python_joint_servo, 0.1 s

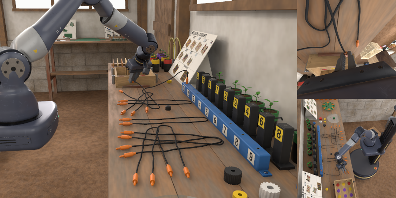R joints -30 55 66 39 65 71, 477 387 62, -29 49 -82, -87 -50 0, 11. Torso joints 484. Base. Camera 391 -924 373, 12 95 -30, 99 -12 0
arm.servo_j([-0.522, 0.956, 1.150, 0.677, 1.142, 1.247])
arm.gripper.move(0.011)
torso.move(0.484)
base.move(0.000, 0.000, 0.000)

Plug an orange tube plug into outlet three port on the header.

arm.servo_j([-0.520, 0.965, 1.044, 0.508, 1.239, 1.271])
arm.gripper.move(0.000)
